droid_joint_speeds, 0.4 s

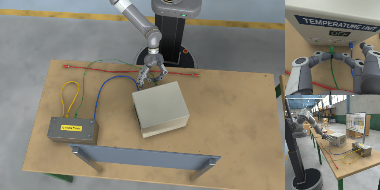R joints 70 67 56 143 32 -48 8, 529 -15 976, 64 16 -75, 39 -91 14, 4, tips 0 -16 159, 30 92 177, 0 11 161, -30 92 177. Torso joints 919. Base. Camera 1247 93 2408, -39 -10 -91, -19 98 -3

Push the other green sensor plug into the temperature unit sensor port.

[-0.18, 0.33, -0.17, 0.00, -0.14, -0.21, 0.09, 1.00, 0.000, 0.000, 0.000, 0.000, 0.004, -0.001, 0.000, 0.000, 0.000, 0.000, 0.003, -0.003, 0.000, 0.000, 0.000, 0.000]
